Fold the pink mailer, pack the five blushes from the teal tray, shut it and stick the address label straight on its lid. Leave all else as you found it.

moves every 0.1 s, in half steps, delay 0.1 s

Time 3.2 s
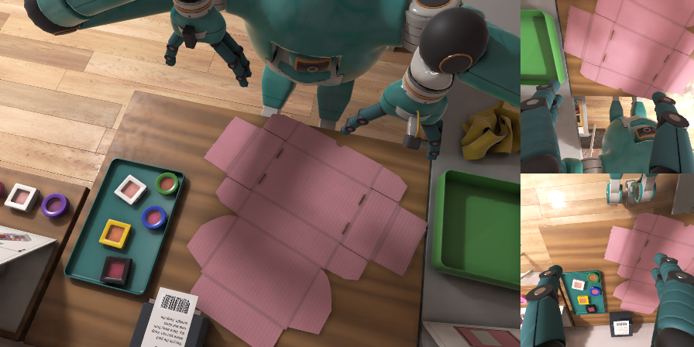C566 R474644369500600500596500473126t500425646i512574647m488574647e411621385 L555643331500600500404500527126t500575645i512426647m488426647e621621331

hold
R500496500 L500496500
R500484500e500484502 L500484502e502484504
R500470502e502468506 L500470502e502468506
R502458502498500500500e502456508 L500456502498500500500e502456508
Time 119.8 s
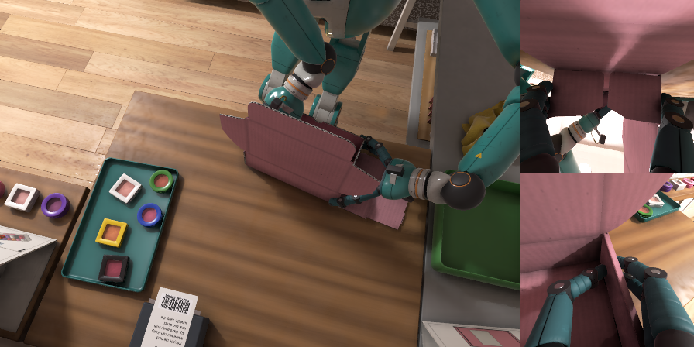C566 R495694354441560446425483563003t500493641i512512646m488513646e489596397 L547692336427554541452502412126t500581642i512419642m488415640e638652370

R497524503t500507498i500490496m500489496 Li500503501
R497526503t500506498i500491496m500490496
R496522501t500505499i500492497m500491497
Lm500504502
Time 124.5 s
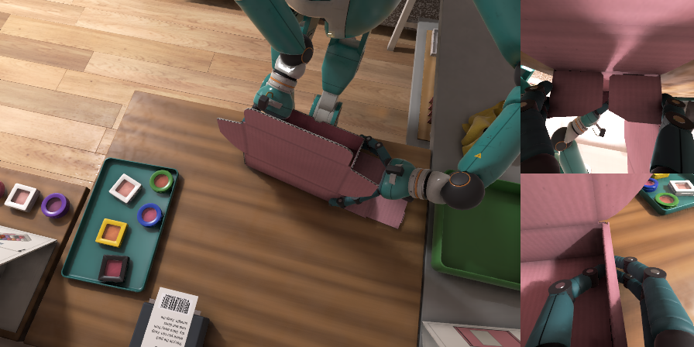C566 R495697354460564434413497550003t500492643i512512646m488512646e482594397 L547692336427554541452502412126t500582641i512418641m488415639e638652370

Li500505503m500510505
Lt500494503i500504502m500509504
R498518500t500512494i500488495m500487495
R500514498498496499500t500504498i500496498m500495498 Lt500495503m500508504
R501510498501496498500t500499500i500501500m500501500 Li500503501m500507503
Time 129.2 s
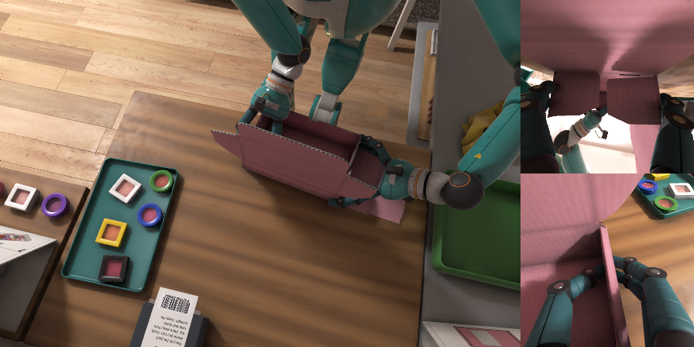C566 R493696353460566436413496550003t500491642i512511645m488512645e480592398 L547692336427554541453502412126t500581642i512420643m488413638e638652370

R500518500t500510496 Lm500506503
R500522500 Lt500497501i500501500m500504502
R500526500t500511495m500489496 Lt500498501i500499499m500502501
R500530500 Li500498499m500501501
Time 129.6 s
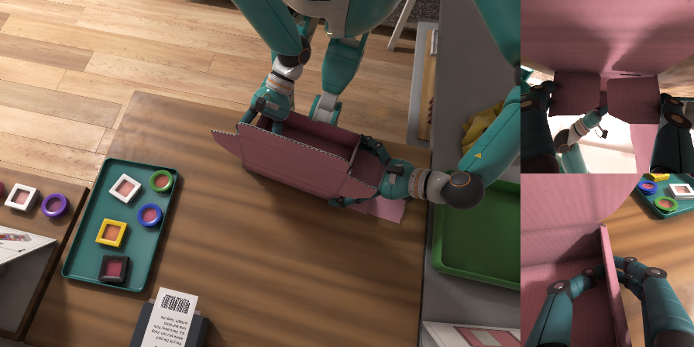C566 R493696353460565435413496550003t500491642i512511645m488512645e480593398 L547692336426554540453501412126t500582642i512421643m488414639e638652370

R500528500 Lm500502501
R500526502
Lm500502501
Lt500498501
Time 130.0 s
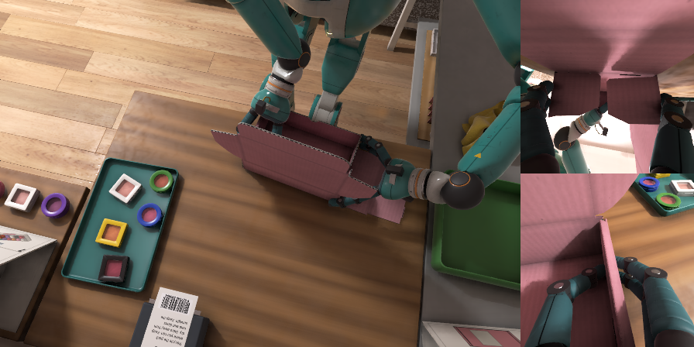C566 R493698352460565435413496550003t500491642i512511645m488513645e481595397 L547692336426554540453501412126t500582642i512419642m488413638e638652370

Lt500499501m500501501
Li500499500
hold
Lm500501500
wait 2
R500518502498498499500e510510498
R500512502494498500500
R500510502492498502500 Lm500500501
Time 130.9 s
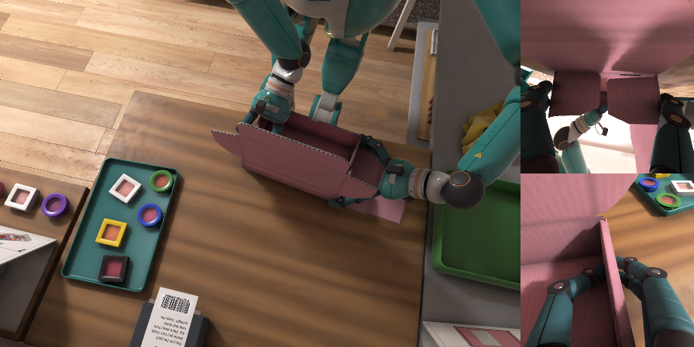C566 R493698352460564435413497550004t500491642i512511645m488513645e481595397 L547693336426554540453501412126t500583642i512418642m488413638e638652370

R500508502490496502500
R500506502490496502500 Lm500501500
R499506502490498502500 Lt500499500m500501500
R500508502491498504500
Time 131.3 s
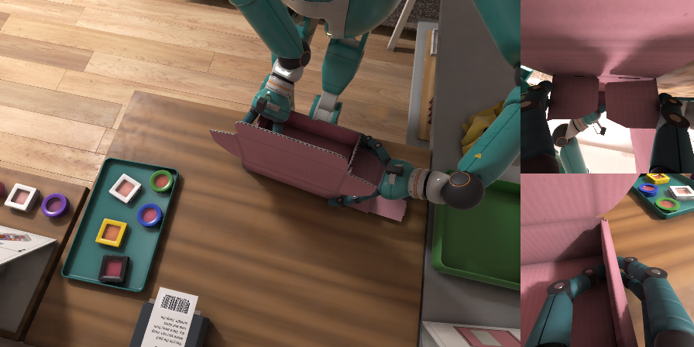C566 R493698352459560431413497549004t500491642i512512645m488513645e483596397 L547692336426554540453502412126t500582642i512418642m488412638e638652370

R500508502489498505500
R499508502489498505500 Lt500503498i500499499m500506505
R500500500500500500500 Lm500508505
Lm500509506
